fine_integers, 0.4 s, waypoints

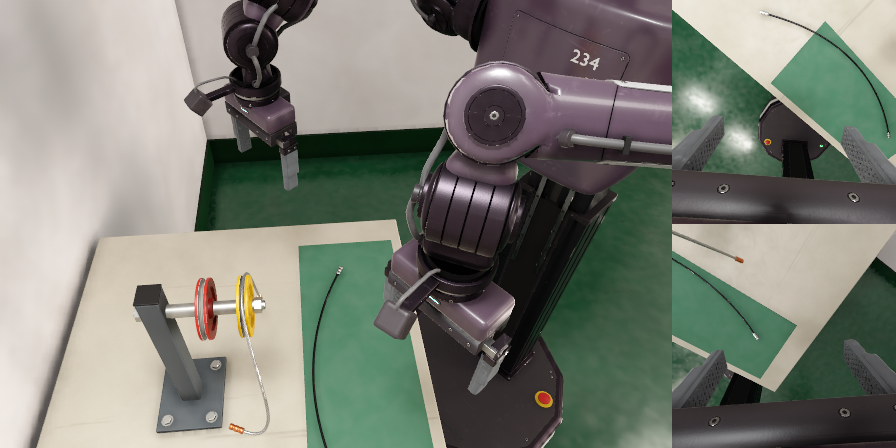R 437 -267 279, 0 0 -100, 0 -100 0, 110. L 497 123 306, 0 0 -100, 0 -100 0, 110. Camera 767 267 804, -45 -51 -73, -75 66 0
43745,-26714,27899,-31396,2,60,11000,49738,12318,30553,-31400,-7,44,11000

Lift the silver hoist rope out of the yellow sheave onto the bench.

43683,-26683,24289,-31409,-2,14,11000,49661,12267,27007,-31411,3,12,11000
